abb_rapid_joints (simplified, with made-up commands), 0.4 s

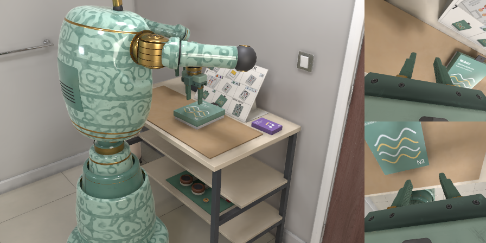R joints 93 37 -101 128 106 -99 -61, 363 -122 155, 1 -1 -100, 8 -100 1, 60. L joints 89 35 -90 97 111 -101 -73, 511 160 151, 1 0 -100, 23 -97 0, 40. Torso joints 273. Base. Camera -641 -1323 844, 55 70 -45, 79 -62 -1
T_ROB_R: MoveAbsJ [93.4,36.6,-101.0,128.5,106.0,-99.1,-60.7], v10, fine, tool0;
T_ROB_R: g_MoveTo 59.8;
T_ROB_L: MoveAbsJ [88.5,35.4,-90.3,96.8,110.6,-101.2,-73.5], v10, fine, tool0;
T_ROB_L: g_MoveTo 39.9;
Set_torso [273.2];
Set_base [0.0,0.0,0.0];

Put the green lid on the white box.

Stop;
